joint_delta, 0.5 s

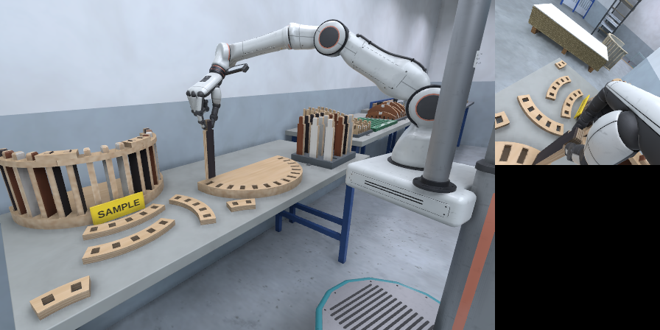R joints -31 49 50 12 92 -115, 595 491 246, -1 3 -100, -36 93 3, 6, tips 21 48 176, 22 87 177, 9 64 89, -14 61 80, -31 59 72. Torso joints 531. Base. Camera -341 849 402, 83 -47 -31, -50 -87 -2

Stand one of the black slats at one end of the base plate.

R503511508515481491494t502525491i504475491m500500500r500500500l501500500 B500500500
